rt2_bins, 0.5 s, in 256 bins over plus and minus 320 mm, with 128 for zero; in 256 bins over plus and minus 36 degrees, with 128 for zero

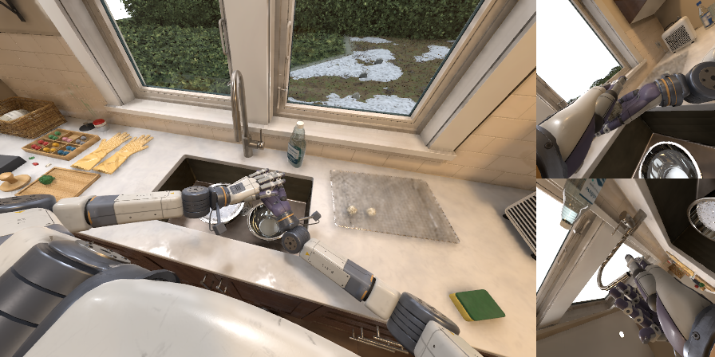R 499 169 1128, 30 36 88, 56 68 -47, 29, tips 56 104 74, 27 143 97, 4 153 102, -18 145 98, -40 123 85. L 448 178 1043, 43 -36 -83, -64 52 -56, 29, tips 56 -104 74, 26 -141 100, 4 -153 102, -18 -142 101, -40 -124 84. Base. Head 22 48. Camera 123 30 1548, 62 25 -74, 38 -93 0

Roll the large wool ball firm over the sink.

0 128 128 128 128 128 128 178 128 128 128 128 128 128 128 128 128 128 128 128 128 128 128 135 126 118 126 125 128 180 129 128 128 128 128 128 128 128 128 128 129 129 128 129 128 128 128 128 128 128
